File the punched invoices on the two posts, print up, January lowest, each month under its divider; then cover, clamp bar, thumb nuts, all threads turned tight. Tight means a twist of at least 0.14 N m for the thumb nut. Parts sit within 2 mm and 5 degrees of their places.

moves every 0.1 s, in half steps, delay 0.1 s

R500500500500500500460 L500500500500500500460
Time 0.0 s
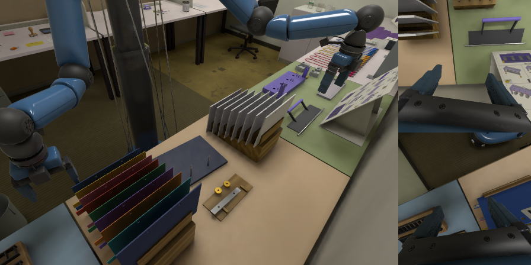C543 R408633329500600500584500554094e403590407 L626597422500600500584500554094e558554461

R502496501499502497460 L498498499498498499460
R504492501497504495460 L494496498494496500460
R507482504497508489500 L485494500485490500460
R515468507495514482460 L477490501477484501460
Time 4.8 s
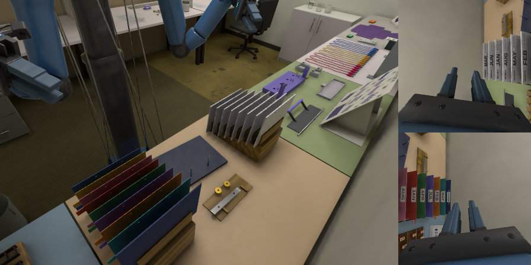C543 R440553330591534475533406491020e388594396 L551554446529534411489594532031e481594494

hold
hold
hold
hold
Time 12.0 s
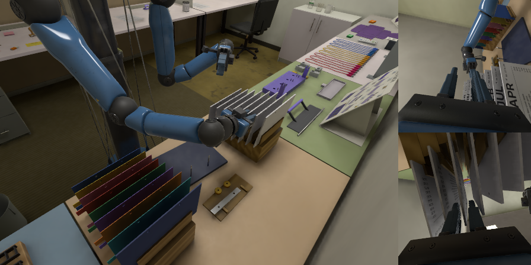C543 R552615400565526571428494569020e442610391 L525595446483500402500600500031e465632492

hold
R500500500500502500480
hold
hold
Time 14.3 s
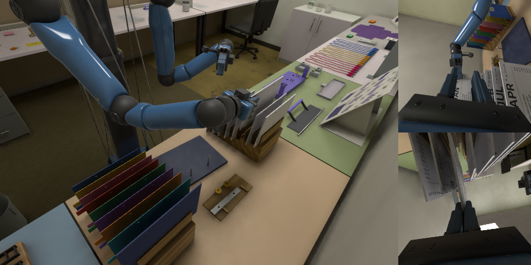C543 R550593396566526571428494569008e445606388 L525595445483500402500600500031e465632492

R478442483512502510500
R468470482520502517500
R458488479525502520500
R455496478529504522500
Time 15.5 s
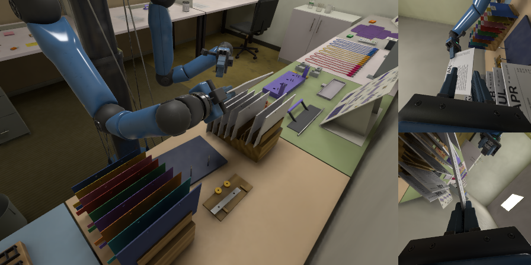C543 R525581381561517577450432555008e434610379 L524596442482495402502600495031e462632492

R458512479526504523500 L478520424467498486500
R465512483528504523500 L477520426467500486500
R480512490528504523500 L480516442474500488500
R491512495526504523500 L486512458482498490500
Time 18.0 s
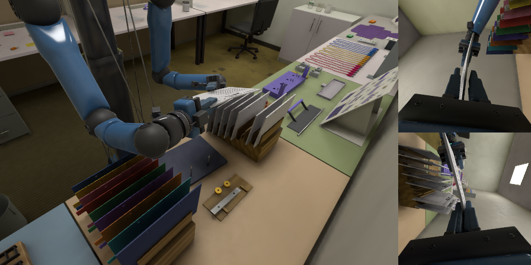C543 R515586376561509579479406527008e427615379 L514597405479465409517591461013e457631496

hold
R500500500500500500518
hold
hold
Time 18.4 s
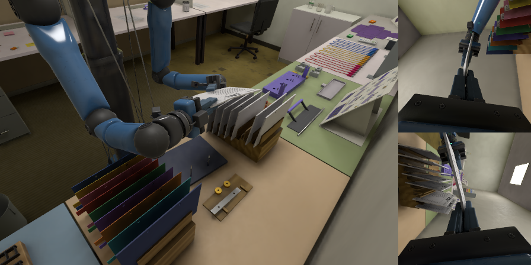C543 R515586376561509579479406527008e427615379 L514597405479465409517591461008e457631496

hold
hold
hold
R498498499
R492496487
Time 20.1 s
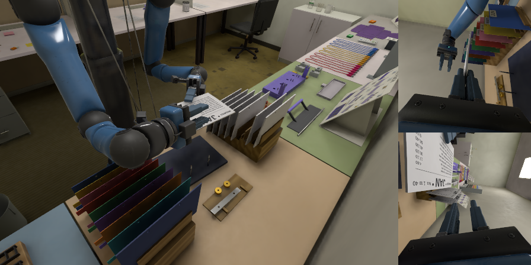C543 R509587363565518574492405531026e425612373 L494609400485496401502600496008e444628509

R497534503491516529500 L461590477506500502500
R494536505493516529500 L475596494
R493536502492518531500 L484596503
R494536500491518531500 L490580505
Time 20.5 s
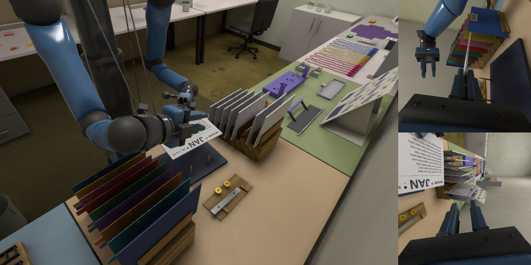C543 R508595364567537564517408536026e423615377 L486628397485500401500600500008e445626516

R493536502491516531500 L494558505
R493534502491516529500 L497530503
R493530502492514525500 L499508502
R496520501495510517500 L500500500
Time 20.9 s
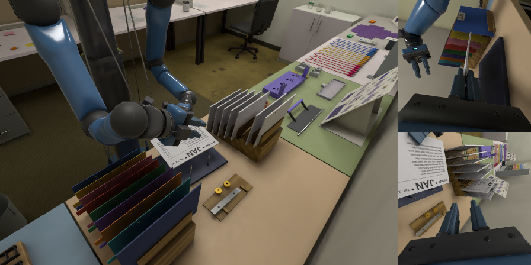C543 R506603364564556552541417538026e423616380 L485639397485500401500600500008e445626517

R497510501497506510500
hold
R500500500499500502500
R500500500
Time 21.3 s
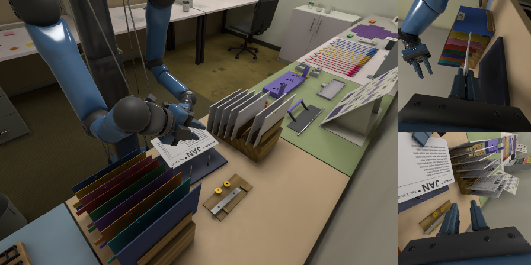C543 R506605364562561549548421538026e424617381 L485639397485500401500600500008e445626517

hold
hold
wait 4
L504500495
L510500488
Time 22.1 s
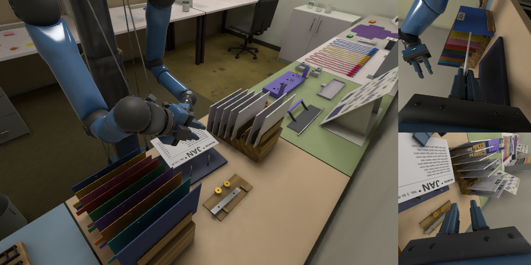C543 R506605364562562549548421538026e424617381 L485639397485500401500600500008e445626517

L517502480499498497500
L523506474497498497500
L517504480
L507504492
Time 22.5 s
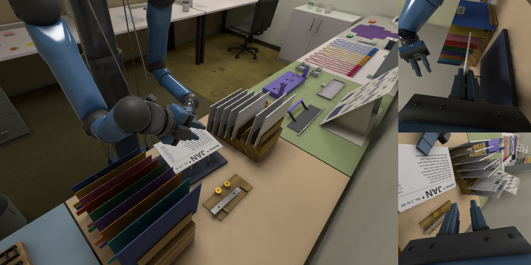C543 R506605364562562549548421538026e424617381 L489640393486499401501600499008e448628513

L503508499
L500514500
L500518500502500501500
L500522500504500501500
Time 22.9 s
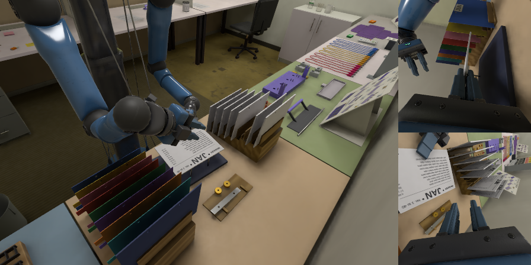C543 R506605364562562549548421538026e424617381 L490642392486499401501600499008e449628512

L500522500505500504500
L500520500508500507500
L500516500508500507500
L500514500508500507500
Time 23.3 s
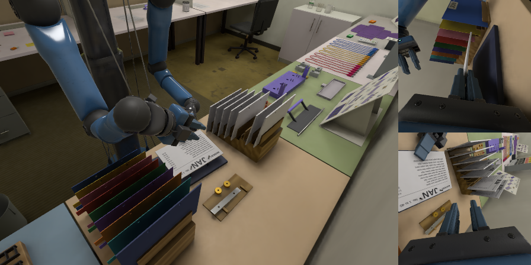C543 R506605364562562549548421538026e424617381 L490647392486504401497600504008e450628511

L500508500
L500504500503500503532
hold
hold
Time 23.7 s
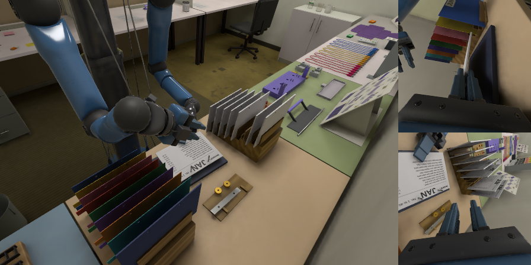C543 R506605364562562549548421538026e424617381 L490649392485507401494599508008e450628511

hold
hold
hold
hold
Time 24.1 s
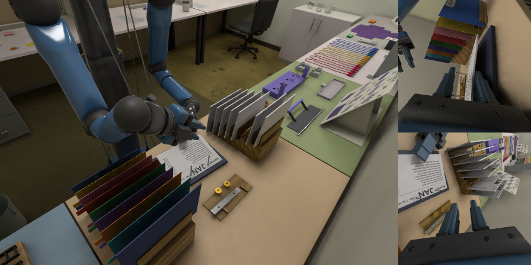C543 R506605364562562549548421538026e424617381 L490649392485507401494600508040e450628511

hold
R490498499501502498506 L503498518
R478496497504504495500 L505496537
R451494495506508487500 L505494550500502500500
R427490492508514481500 L505490552501504498500
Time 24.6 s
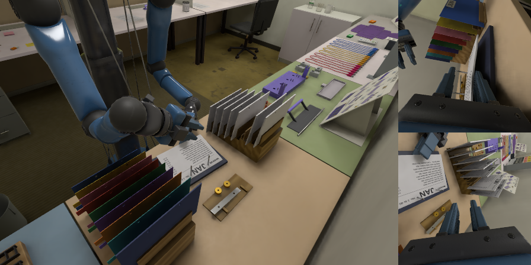C543 R504605364564560548548420536030e422618381 L491649396485507401494599508040e447628512

R413486490511516478500 L502478534499504496500
R409486489512516476500 L497460510497506491480
R412488487512516476500 L485434487493510483500
R414490486511516478500 L477412474489512476500
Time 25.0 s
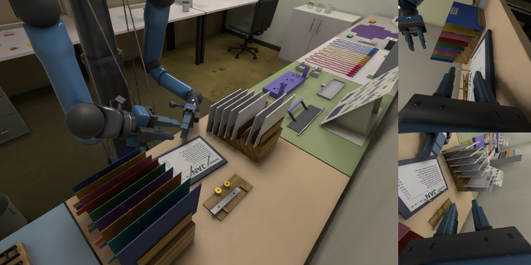C543 R485602362578545544538411525032e406625388 L491644403482507402498600507040e442626512

R418488487511514478500 L468404463487514473500
R418488489509514478500 L462406455488514471500
R416488487508514480500 L458410453488514471500
R414488486511514478500 L456416453488514471500
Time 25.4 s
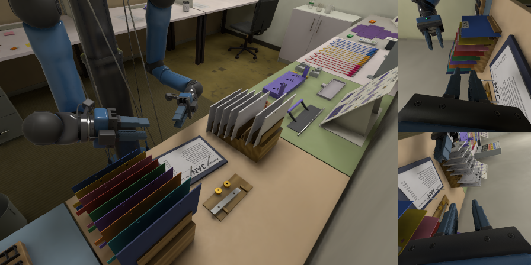C543 R467599359589528537524404514032e394630399 L484624395473504404518598498020e448628512

R412488485511514478500 L455440448486516471500
R410488487511516478500 L457466443486516471500
R416488487509514478500 L465486437487516469500
R428490488508512481500 L471496432487516469500
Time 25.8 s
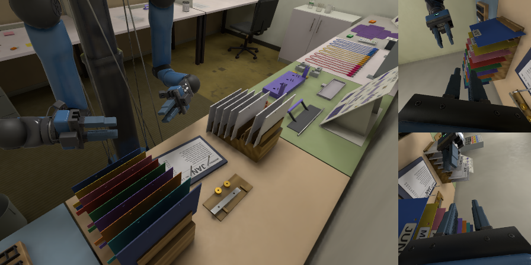C543 R447597355596510527509401504032e389631408 L475610383463502407539591486020e458631505

R454494492505508489500 L473500431487516469500
R480498496504502495500 L477502432487516469500
L489502442489514469500
R501500498500500500500 L499502456489514469500
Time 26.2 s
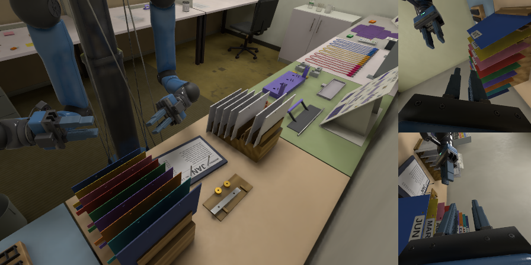C543 R436595354598500521500400500032e388632412 L469610368452503412557577471020e466632490

L510500468487516467500
L520500477487516467500
L523502480489516469500
L521502479489516469500
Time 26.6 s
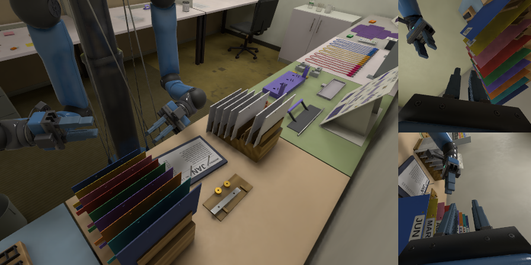C543 R436595354598500521500400500032e388632412 L470610360443508418570557457020e472630477

L522502477487514469500
L524504478487514469500
L523510480489516469500
L521516479489516467500
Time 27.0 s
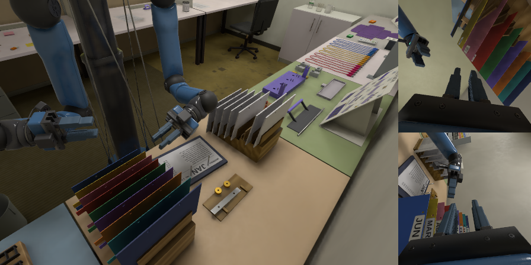C543 R436595353598500521500400500032e388632412 L476611355436514424575535444020e478627467

L521520479487514469500
L520522481488514471500
L514518488492510479500
L509510492496506486500
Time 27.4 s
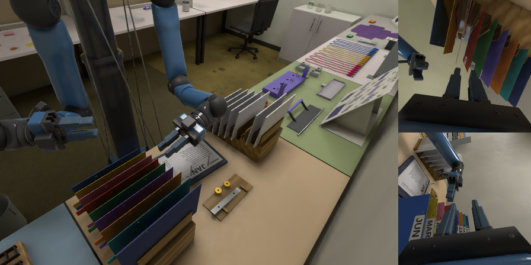C543 R436595354598500521500400500032e388632412 L480615351432523430573512433020e483624459

hold
hold
hold
L492502493
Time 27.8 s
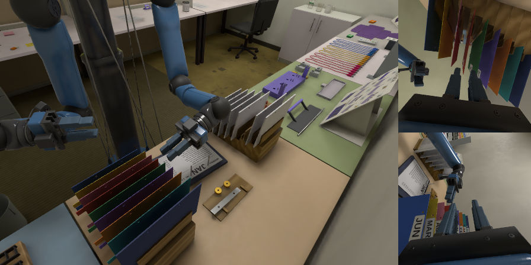C543 R436595354598500521500400500032e388632412 L481617350432526432572506430020e484622457

L481506481
L465514466
R498500499 L454518454
L462514461
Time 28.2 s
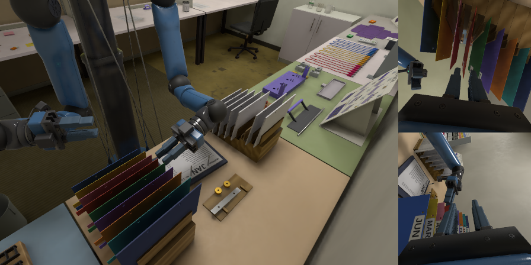C543 R436595354598500521500400500032e388632412 L477618345432526432572506430020e483622455

L476508478
L488502490
hold
hold
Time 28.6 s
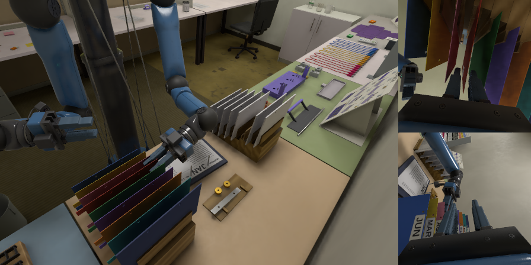C543 R436595353598500521500400500032e388632412 L471621339432526432572506430020e481621452

L501500503500500500480
hold
L500500500
hold
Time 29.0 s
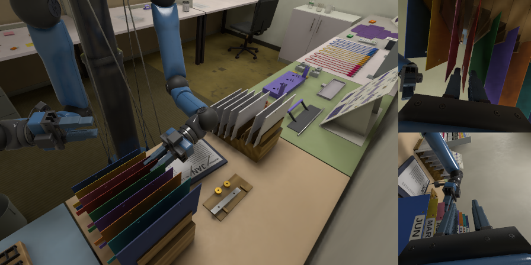C543 R436595353598500521500400500032e388632412 L471621340432526432572506430020e481621452

hold
hold
hold
hold
L502488501
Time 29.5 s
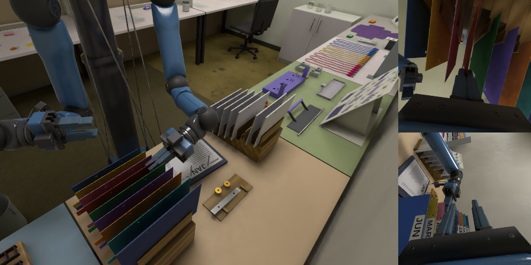C543 R436595353598500521500400500032e388632412 L471621339432526432572506431004e481621452

L504474501
L509446505
L512420508
L516404509
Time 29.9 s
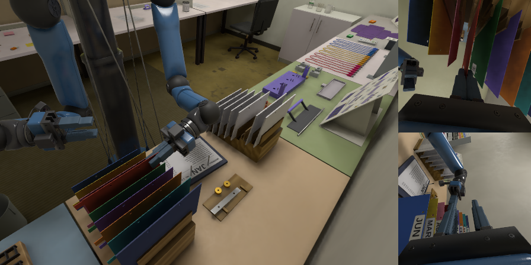C543 R436595353598500521500400500032e388632412 L473612340432526432572506431004e482620451

L516400509
L516404509
L518414510503500505500
L522444517508498513500
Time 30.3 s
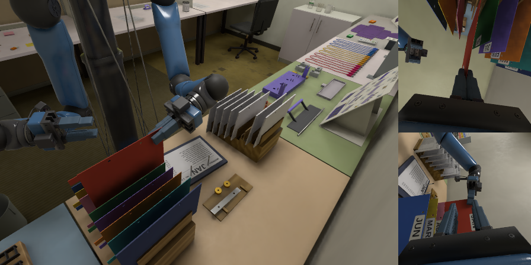C543 R436595353598500521500400500032e388632412 L476591342432526432572507431004e486616446

L528472523517498520500
L533488527521496525500
L537496530523496528500
L538500533523496528500
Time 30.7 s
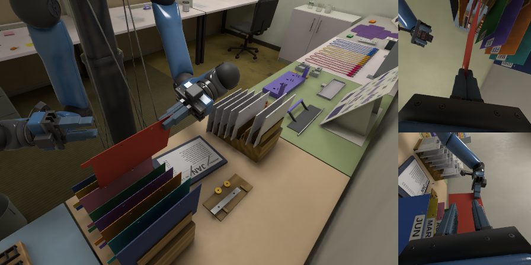C543 R436595353598500521500400500032e388632412 L483585347430524433571527435004e491614445

L539498531523496528500
L539500531523498528500
R504500501499500497500 L539500531525498529500
R519502508495500494500 L539500531525496529500
